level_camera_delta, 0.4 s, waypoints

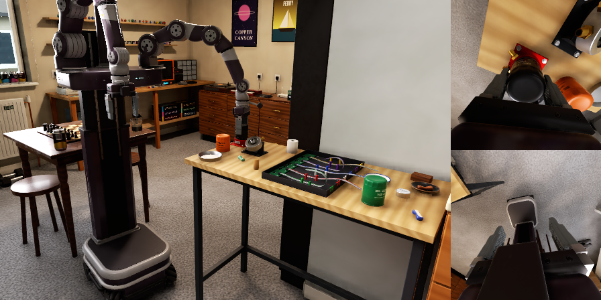R -404 269 1294, 0 100 0, -76 0 -65, 94. L 87 413 1616, 0 100 0, -41 0 -91, 68. Base. Camera 486, 0 31 95, 100 -1 0

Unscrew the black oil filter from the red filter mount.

R499500500500500500500 L500496501500494500521 B500500500
